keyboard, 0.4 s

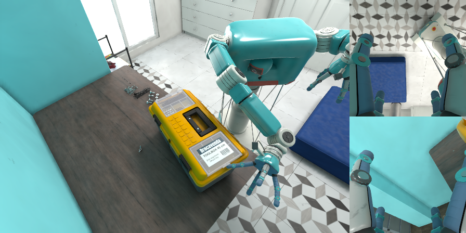R 211 605 186, -63 12 -76, 7 99 10, 126, tips 0 -73 123, 100 0 105, 0 73 123, -72 0 123. L 584 517 542, 0 100 0, -100 0 3, 126, tips 0 73 123, 73 0 123, 0 -73 123, -73 0 123. Camera 799, -6 77 64, 100 8 0

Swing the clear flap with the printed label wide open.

-
